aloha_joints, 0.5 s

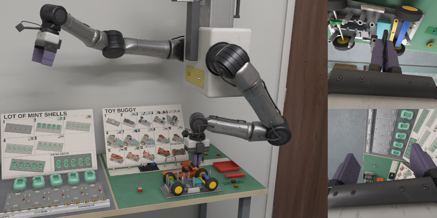R joints 92 -4 -55 43 58 -98 20, 703 20 1334, 29 11 -95, 34 -94 0, 94. L joints -44 -1 -29 139 -21 -99 -73, 106 102 904, 0 0 -100, -100 2 0, 6. Torso joints 486. Base. Camera 659 1392 1496, -29 -92 -25, -96 29 2
[-0.768, -0.012, -0.511, 2.432, -0.363, -1.723, -1.276, 0.06, 1.608, -0.077, -0.961, 0.744, 1.008, -1.704, 0.351, 1.00, 0.486, 0.000, 0.000, 0.000]

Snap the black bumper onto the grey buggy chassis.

[-1.011, 0.125, -0.554, 2.422, -0.407, -1.467, -1.120, 0.00, 1.610, -0.079, -0.960, 0.740, 1.008, -1.703, 0.349, 1.00, 0.486, 0.000, 0.000, 0.000]
